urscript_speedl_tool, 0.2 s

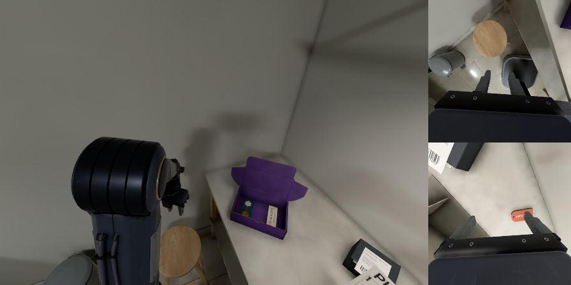R 651 624 30, -1 100 1, 99 1 -15, 110. L -155 593 378, -1 100 0, 94 1 -33, 40. Base. Camera 761, 0 57 82, 100 0 0

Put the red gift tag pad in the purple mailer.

speedl(in_tool([-0.132, 0.169, 0.100, -0.02, 0.00, -0.18]), a=5) # right
rq_move(1) # right
speedl(in_tool([0.000, 0.002, -0.001, 0.00, 0.00, 0.00]), a=5) # left
rq_move(163) # left
set_base([0.000, 0.000, 0.00])
